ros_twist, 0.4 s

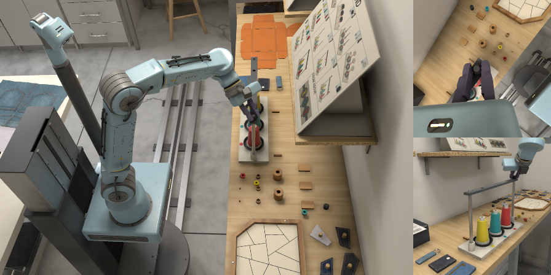R 516 144 245, 50 -49 -72, -70 -72 0, 17. Base. Camera 538 -698 1169, -13 63 -77, 99 9 -10

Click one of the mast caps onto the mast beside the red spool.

twist: {linear: {x: 0.000, y: 0.000, z: -0.010}, angular: {x: 0.00, y: -0.01, z: 0.00}}
gripper: {position: 0.032}
cmd_vel: {linear: {x: 0.000, y: 0.000}, angular: {z: 0.000}}
